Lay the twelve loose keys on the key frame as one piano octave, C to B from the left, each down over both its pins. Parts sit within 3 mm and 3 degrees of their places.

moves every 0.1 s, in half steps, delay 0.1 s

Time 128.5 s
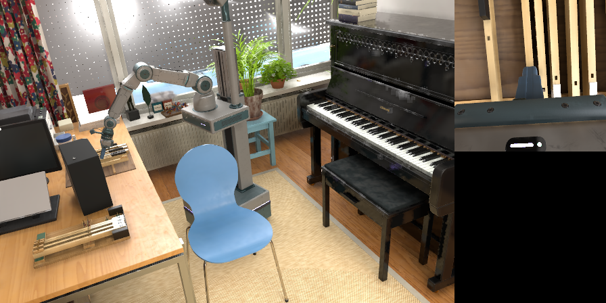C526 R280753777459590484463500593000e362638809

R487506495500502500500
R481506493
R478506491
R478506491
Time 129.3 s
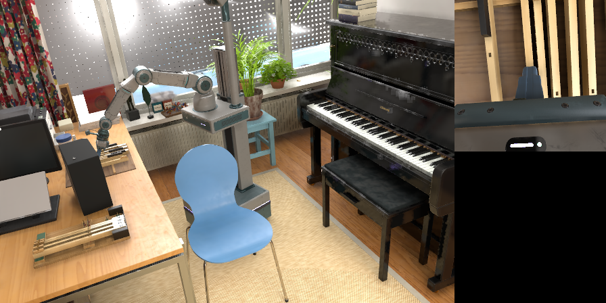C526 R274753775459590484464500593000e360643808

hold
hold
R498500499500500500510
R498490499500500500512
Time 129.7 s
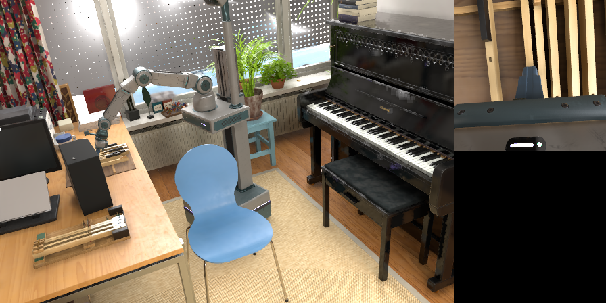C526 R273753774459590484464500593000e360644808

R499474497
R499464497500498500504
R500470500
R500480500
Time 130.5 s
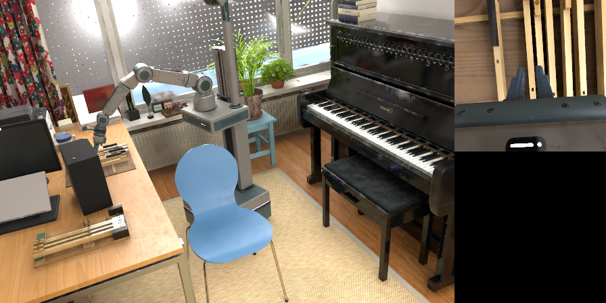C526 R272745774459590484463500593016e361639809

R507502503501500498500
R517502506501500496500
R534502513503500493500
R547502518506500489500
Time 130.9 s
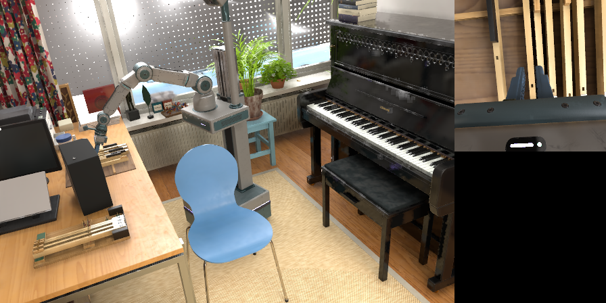C526 R275745775461591484464500593016e362638809

R552502520507500488500
R550502519505500487500
R539502517504500491500
R524502511502500494500
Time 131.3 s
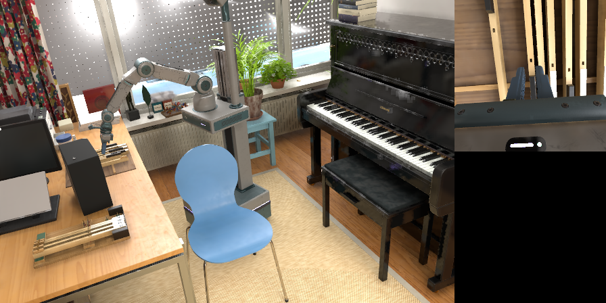C526 R286745779469594488463500593016e365632809

R509502504501500496500
hold
hold
hold
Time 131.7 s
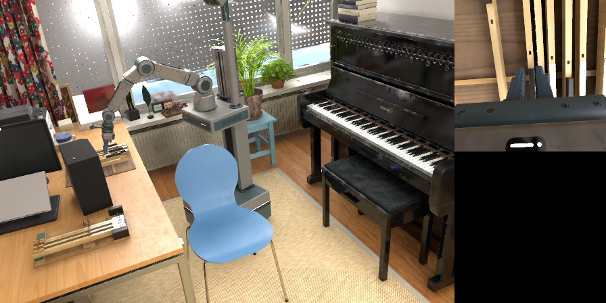C526 R288745780471595488463500593016e366630809

R502510501
R499518502
R499528502
R500534500498500499500
R500532500
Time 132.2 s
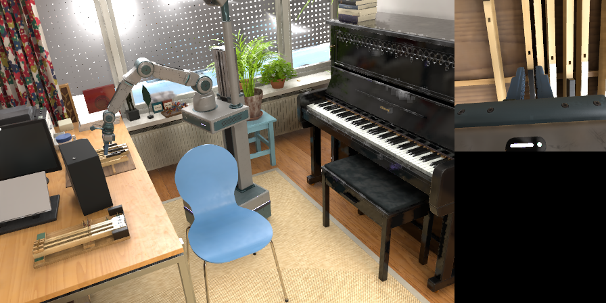C526 R287748780471595489463500593016e365632809

R498522499
hold
hold
R500502500500500500484
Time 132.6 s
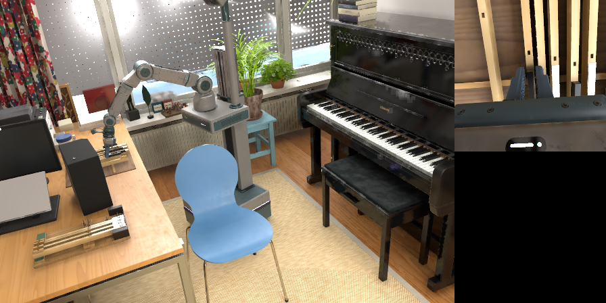C526 R287753780471595488463501593016e363635809

hold
hold
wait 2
R501502496
R503500493
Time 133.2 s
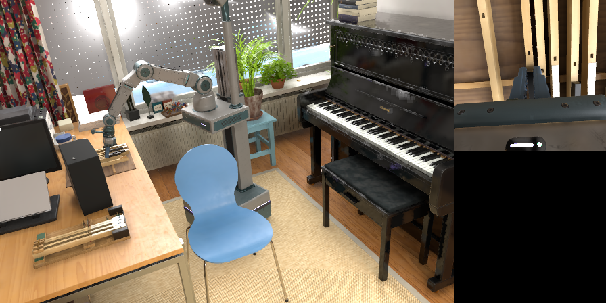C526 R287753780471595488463501593010e363635809

R505500487
R506500483
R507502481
R507502481
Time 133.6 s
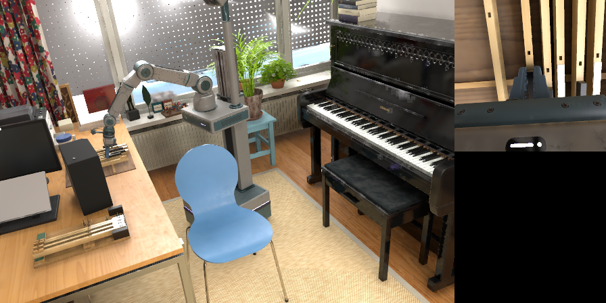C526 R288753778471595488463501593010e364635808

R507502488
R503502493
R501502498
R500502500500500500510
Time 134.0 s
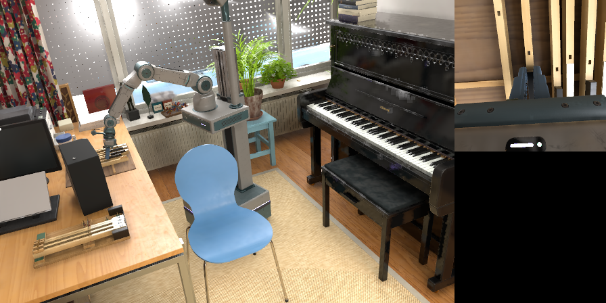C526 R290753775471595488463501593010e365636806

R500502500500500500506
R500502500
hold
hold
R500496500
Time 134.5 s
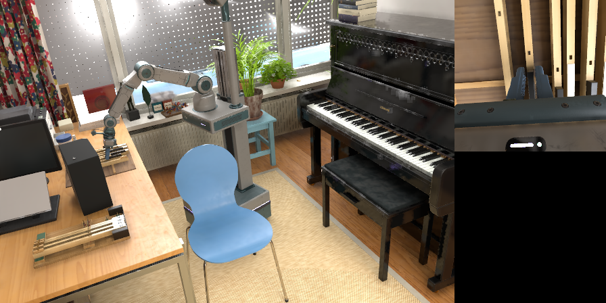C526 R290753775471595488463501593016e365636805

R500488500
R500476500
R500468500
R500472500
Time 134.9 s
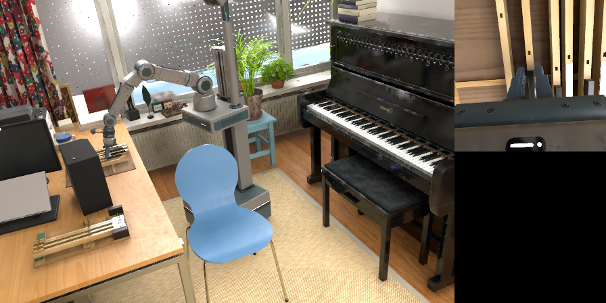C526 R290750775471595488463501593016e366634806

R502482501
R502494501
hold
hold
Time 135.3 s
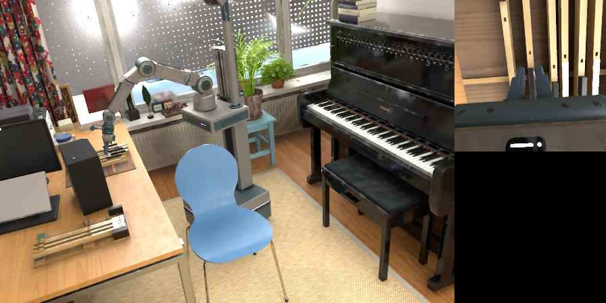C526 R290745775471595488463501593016e367631806

R502502511
R505502526
R509502544
R513502556
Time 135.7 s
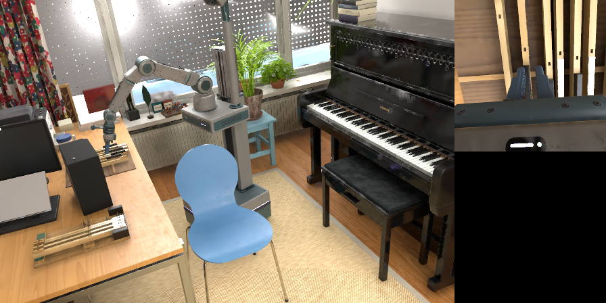C526 R291745778471595488463501593016e367629808

R512502547
R507502533502500501500
R504504517
hold
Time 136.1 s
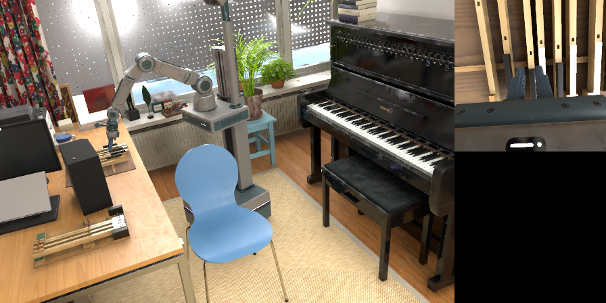C526 R293745787471595489463500593016e367626814

hold
hold
R498508499
R498516499
R498528499
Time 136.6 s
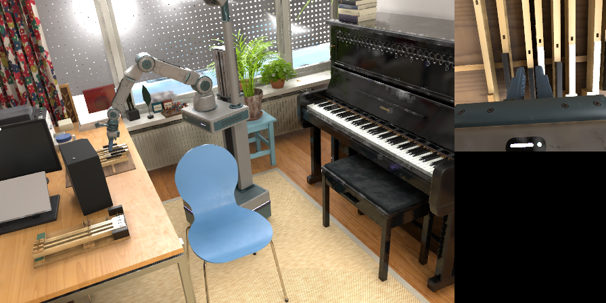C526 R293746788471595489463500593016e367626814

R498534499498500499500
R500532500
R500522500
hold
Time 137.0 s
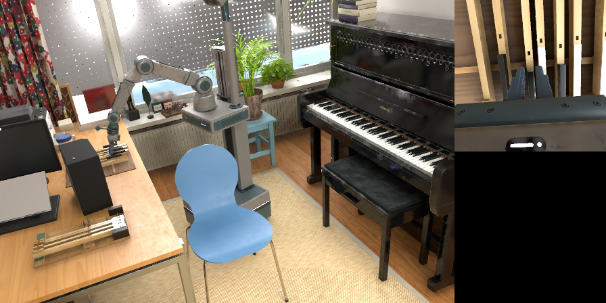C526 R292752787471595488463501593016e364630814

R500504500
R500502500500500500484
hold
R500502500
hold
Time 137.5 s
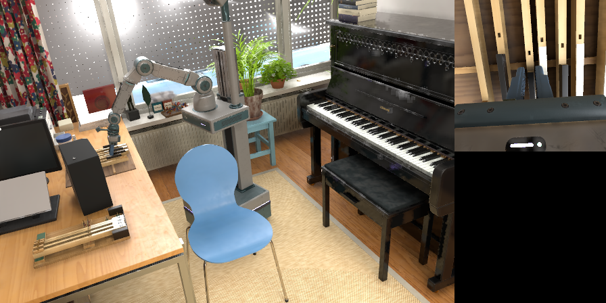C526 R293753787471595488463501593016e364630814

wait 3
R500500500
R501500498
R502500494
R504500491
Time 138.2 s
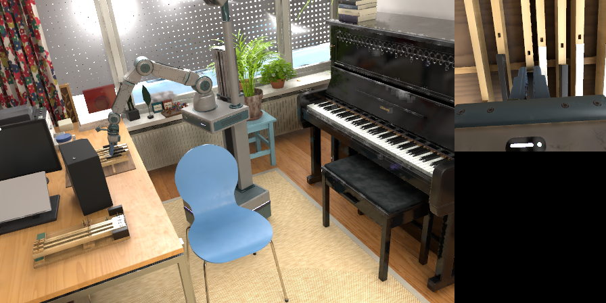C526 R293753787471595488463501593010e364630814

R504500491
R503502493
R502504494
hold
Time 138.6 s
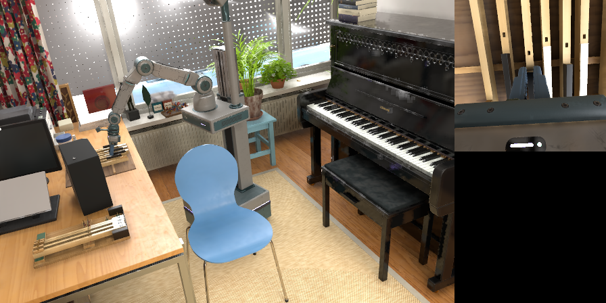C526 R293753785471595488463501593010e364630812

hold
R500502500499500502510
R500502500499500502506
hold
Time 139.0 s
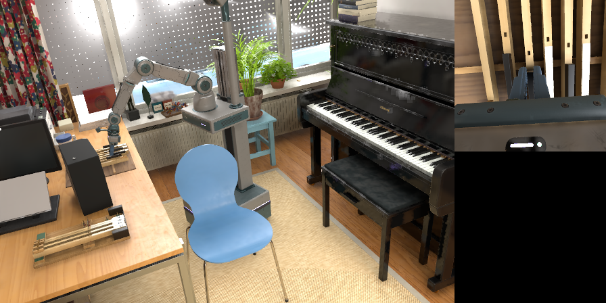C526 R293753785471595488463501593010e364630812

hold
R500500500
R500492500
R498482499
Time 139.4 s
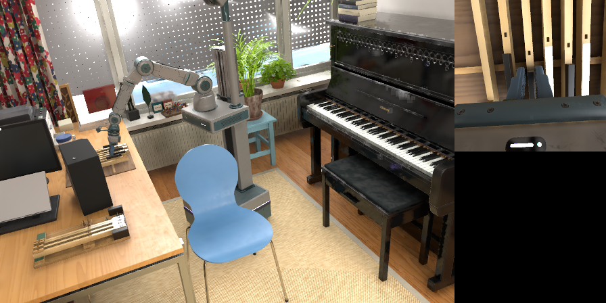C526 R293753785471595488463501593016e364630812

R489470500499500502500
R472462500498500506500
R441472497496500511500
R417490494494500517500
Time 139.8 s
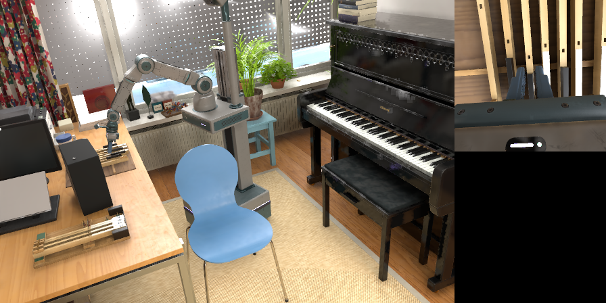C526 R291746785469594487463501593016e366627813

R412502495494500517500
R424502497494500515500
R446500497495500513500
R467500498
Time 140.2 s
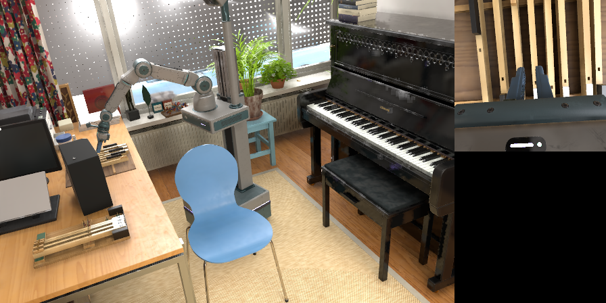C526 R273745784459589483463500593016e360634816

R485502499499500504500
hold
R500502500
hold
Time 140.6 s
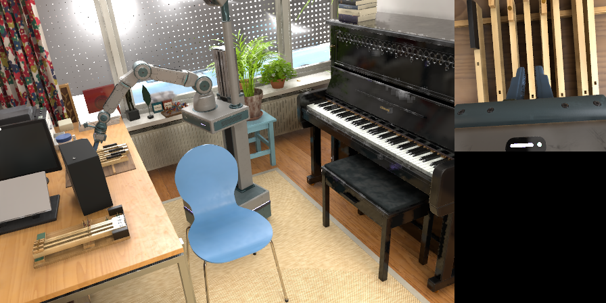C526 R269745784455588482463500593016e359637816

R500502500
R502508501
R502514501
R500526500
R501536498
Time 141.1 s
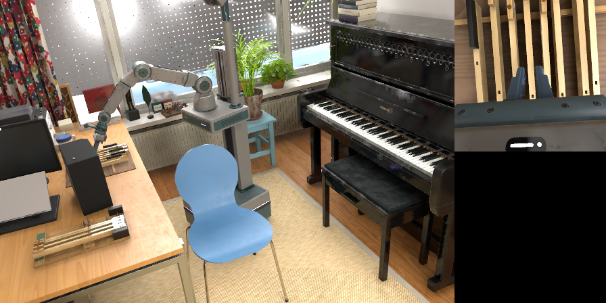C526 R269746784455588482463500593016e359637816

R501542498500502500500
R500538500
R500530500
R500518500
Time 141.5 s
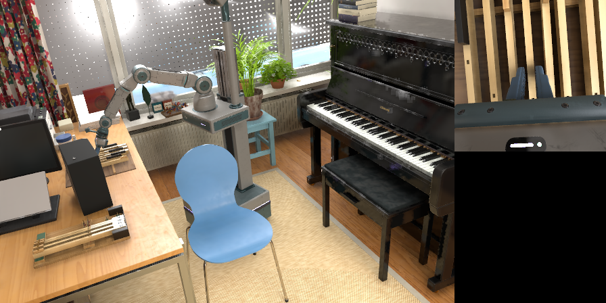C526 R269754784455588483464500593016e357643815

R500510500
hold
hold
R500502500500500500484
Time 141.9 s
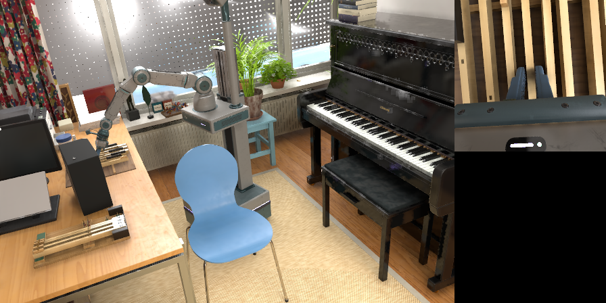C526 R269756784455588483464500593016e356644815

hold
hold
hold
R500500500
R500492500
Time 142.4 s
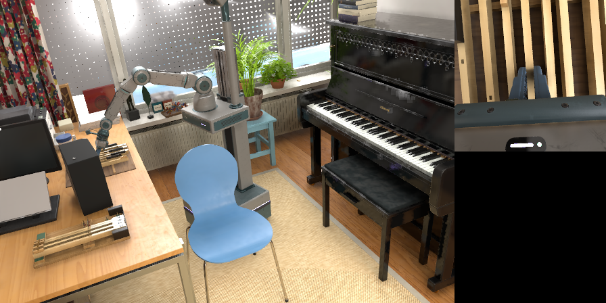C526 R269756784455588483464500593011e356644815

R502480501
R502462501
R502452501
R500460500
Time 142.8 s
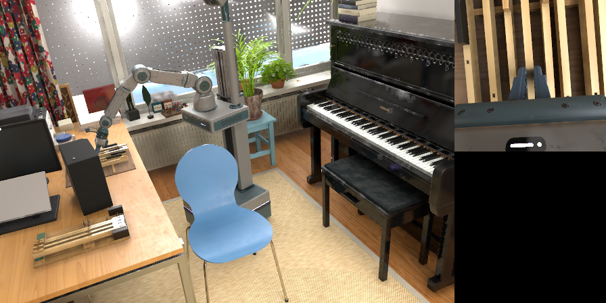C526 R269751784455587482464500593011e357641815

R500474500
hold
R500498500
hold
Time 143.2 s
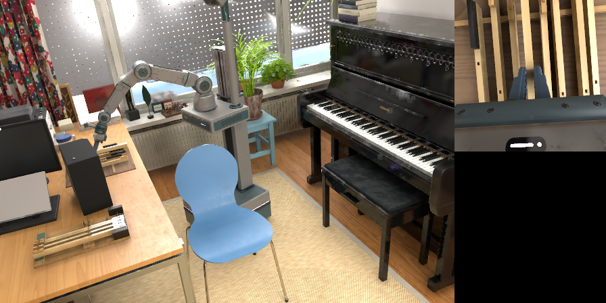C526 R269745784455588483464500593011e359637816

hold
R504492501
R511480500
R527464495
R549456489
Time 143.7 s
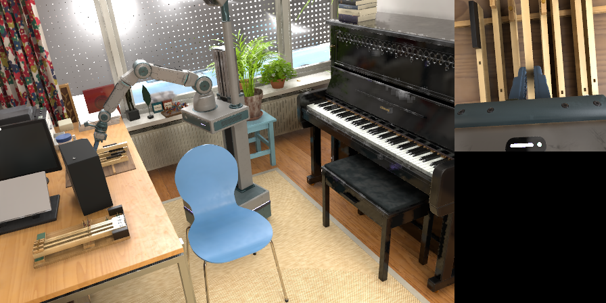C526 R270743784455587482464500593011e360634816

R572450478
R591452468500498500500
R603458460
R607464455501496498500
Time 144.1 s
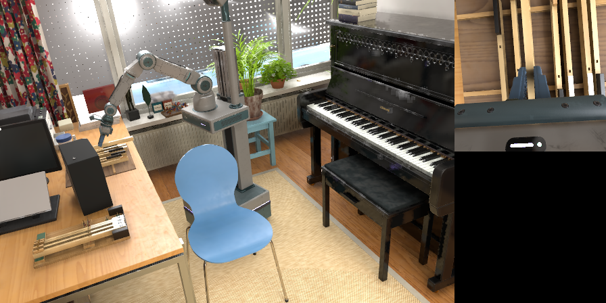C526 R285732779454587482464500593011e371620813

R608468451501494498500
R608472451501494498500
R610478448500492500500
R609480445500488500500
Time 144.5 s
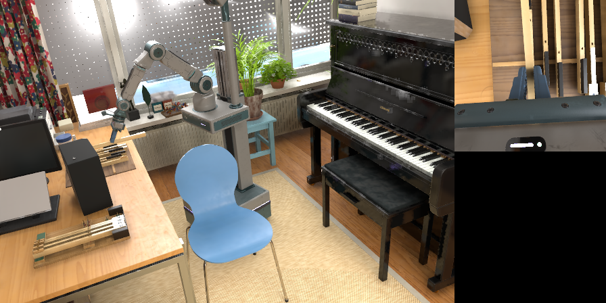C526 R308724769456587480460500592011e388608807

R607482442501486498500
R606484440501482498500
R605490433500478500500
R602492428500474500500
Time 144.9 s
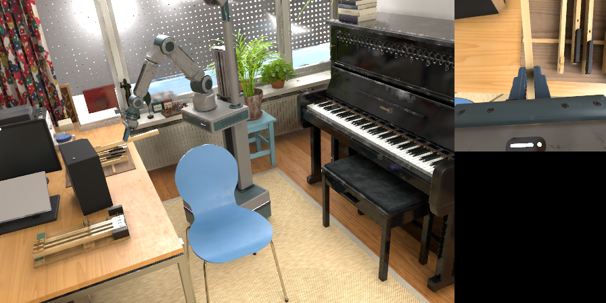C526 R331719756458587476451500587011e404601802

R596494421500470500500
R592498415500470500500
R587500411501480498500
R583500410501492498500
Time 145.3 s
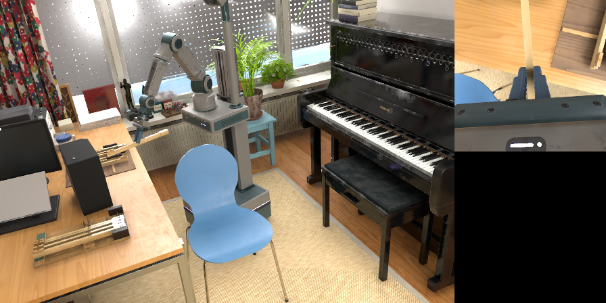C526 R352718739463587468434500575011e414600798

R582504409500506500500
R579510410500520500500
R578522414500532500500
R574532417499538502500e633584424
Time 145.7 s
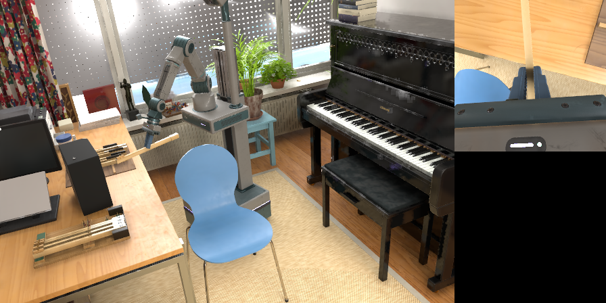C526 R370719720463588469436500577011e433606786

R572544418499538502500
R569552419499534502500
R560560420499526502500
R554560420500518500500
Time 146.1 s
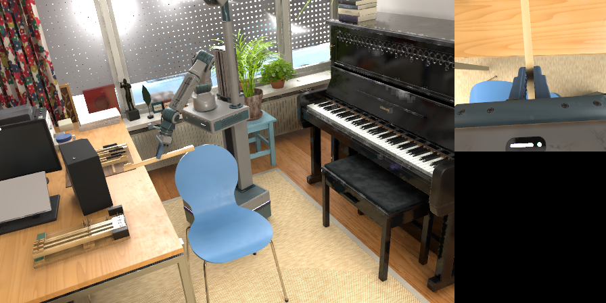C526 R384726704456588479457500590011e457627770

R542552428
R532540439498502499500
R520526458
R512516475
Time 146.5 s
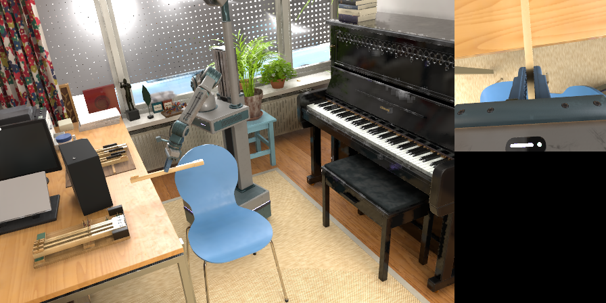C526 R395737687454588485468499595011e462646762

R504508489
hold
hold
hold
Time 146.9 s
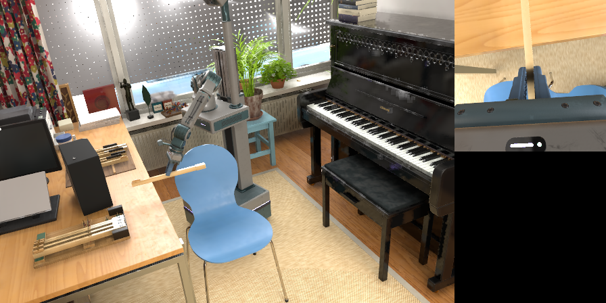C526 R397740682454588484468500595011e461649761

hold
B502500500
B508500500
B516500501
B524500501
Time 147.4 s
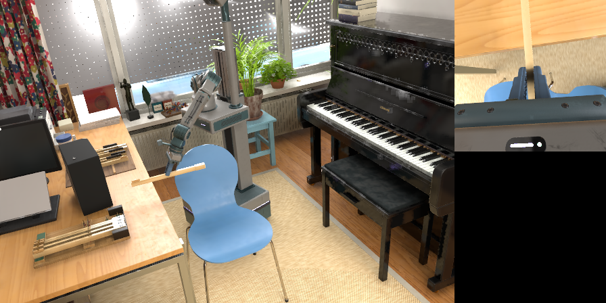C526 R397740682454587484467500595011e460649760

B532500502
B540500502
B547500503
B553500503
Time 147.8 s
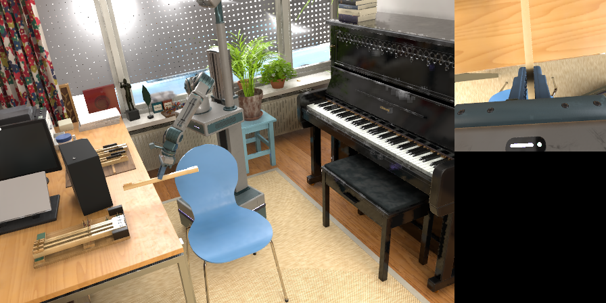C526 R387740673454588484467500594011e450649752

B558500503
B563500503
B566500504
B569500504
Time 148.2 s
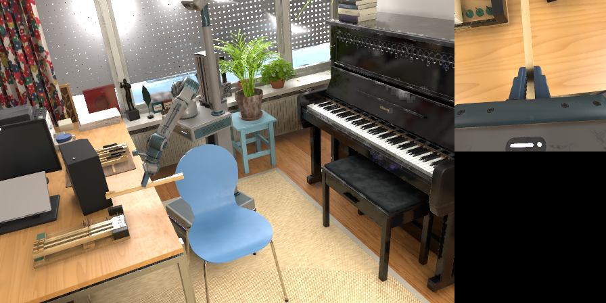C526 R369740658454588484466500594011e432649737

B570500504
B571501504
R500502500 B570501504
B569500503
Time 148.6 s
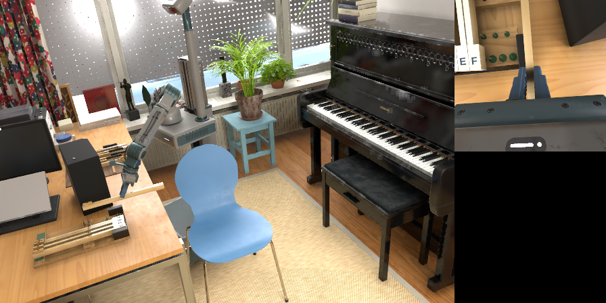C526 R347740638455588483465500594011e409649718

B566500501
B563500502
B558500503
B552500503
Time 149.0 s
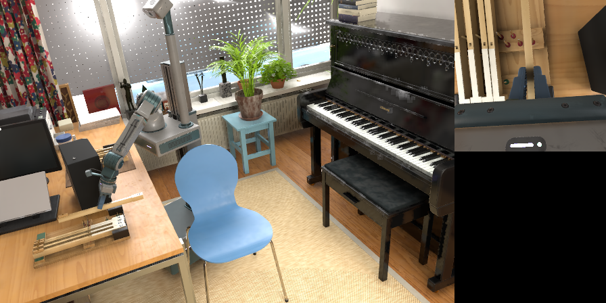C526 R326740619455588483465500593011e387649700

B546500503
B540500503
B533500502
B525500502
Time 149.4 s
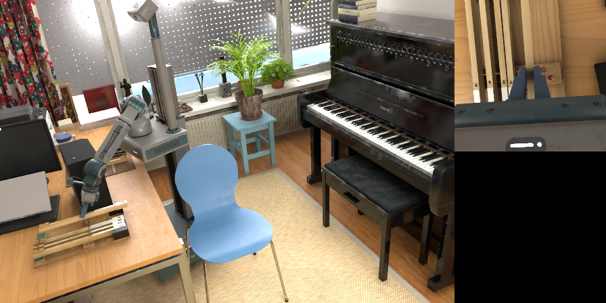C526 R311740606455588483464500593011e372649686

B516500501
B507500500
hold
hold
